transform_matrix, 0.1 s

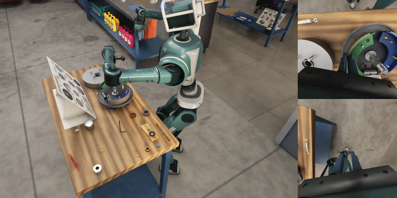R 385 -358 204, -1 1 -100, -33 -95 -1, 22. L 457 105 115, 0 0 -100, -47 88 0, 6. Base. Camera -56 1154 947, 18 -72 -67, -97 -24 1
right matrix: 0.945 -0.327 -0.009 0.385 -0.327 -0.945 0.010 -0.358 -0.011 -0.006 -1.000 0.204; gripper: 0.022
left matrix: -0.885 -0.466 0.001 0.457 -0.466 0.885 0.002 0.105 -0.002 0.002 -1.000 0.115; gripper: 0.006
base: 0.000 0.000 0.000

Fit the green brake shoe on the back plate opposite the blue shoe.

right matrix: 0.945 -0.327 -0.009 0.385 -0.326 -0.945 0.010 -0.358 -0.012 -0.006 -1.000 0.204
left matrix: -0.885 -0.467 0.001 0.457 -0.467 0.885 0.004 0.105 -0.003 0.003 -1.000 0.110; gripper: 0.000
